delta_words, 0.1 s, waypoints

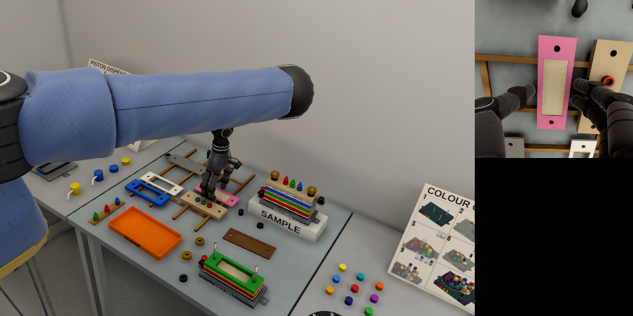R -8 915 1126, -2 100 -2, -53 -2 -85, 60, tips 0 -42 176, 15 41 178, -15 40 178. Base. Camera 948, 4 56 83, 100 -7 0

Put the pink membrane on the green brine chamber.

R down 8 tipaway 1 tipright 1 open 2t500500500i500502500m500503501 B500500500
